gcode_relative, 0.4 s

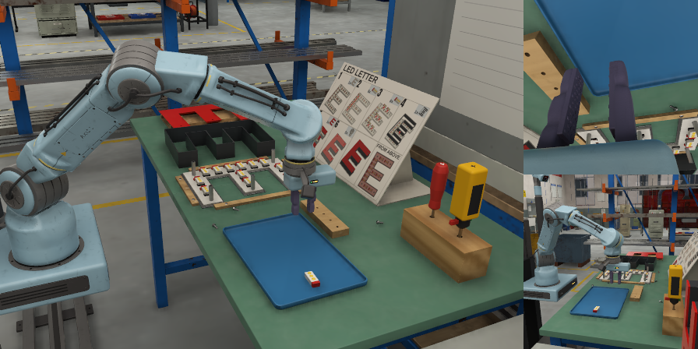R 577 -276 86, 0 -1 -100, -100 5 0, 25. Base. Camera 124 -1144 622, 35 83 -42, 92 -39 1

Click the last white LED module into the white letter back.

G91 G1 X-28.8 Y-89.2 Z-3.0 A0.2 B-0.1 C-0.7 S24.7
